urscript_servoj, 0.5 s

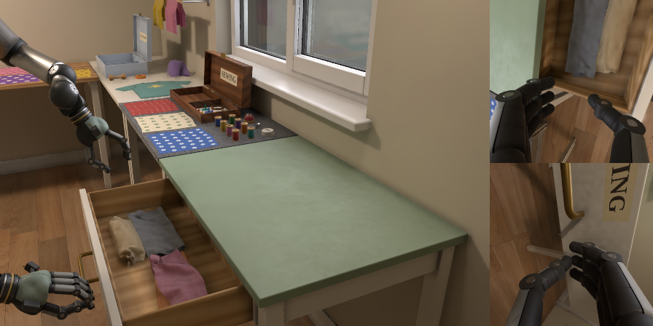R joints -24 38 -72 90 69 -4 38, 234 -232 664, 87 0 -49, 49 0 87, 0, tips 0 -8 145, 23 6 147, 0 7 147, -23 3 146. L joints 21 60 -64 133 -35 -58 116, 384 164 822, 47 -18 -87, -88 -10 -46, 49, tips 0 34 145, 23 -33 146, 0 -33 147, -23 -33 147. Torso joints 776. Base. Camera 238 -1102 1327, 37 84 -39, 91 -41 -1
servoj([-0.4253, 0.6594, -1.2533, 1.5679, 1.2014, -0.0718, 0.6627]) # right
rq_move(255) # right
set_thumb([0.000, -0.008, 0.145]) # right
set_index([0.023, 0.006, 0.147]) # right
set_middle([0.000, 0.007, 0.147]) # right
set_ring([-0.023, 0.003, 0.146]) # right
servoj([0.3634, 1.0444, -1.1096, 2.3171, -0.6082, -1.0206, 2.0257]) # left
rq_move(155) # left
set_thumb([0.000, 0.034, 0.145]) # left
set_index([0.023, -0.033, 0.146]) # left
set_middle([0.000, -0.033, 0.147]) # left
set_ring([-0.023, -0.033, 0.147]) # left
set_torso([0.776])
set_base([0.000, 0.000, 0.0000])

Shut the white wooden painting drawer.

servoj([-0.4177, 0.6588, -1.2502, 1.5665, 1.1919, -0.0783, 0.6642]) # right
set_thumb([0.000, -0.004, 0.143]) # right
set_index([0.023, 0.006, 0.146]) # right
set_middle([0.000, 0.003, 0.146]) # right
rq_move(153) # left
set_index([0.023, -0.032, 0.146]) # left
